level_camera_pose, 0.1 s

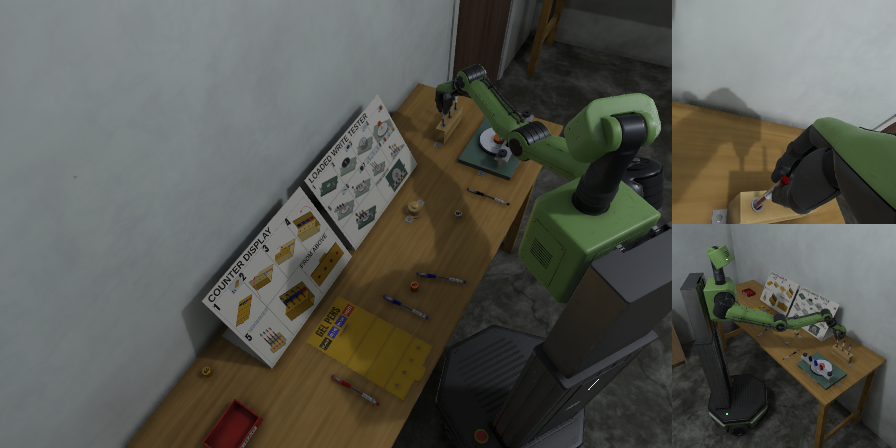R 247 1154 1316, 0 100 0, -41 0 91, 0, tips 15 39 124, 24 57 125, 6 50 125, -10 41 61. Base. Camera 1294, -9 80 59, 99 11 0
R562788579500600500459500591000t500500500i500500500m500500500r500500500 B500500500

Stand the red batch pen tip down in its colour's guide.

R562782579500600500459500591000t501505499i499496499m500500499
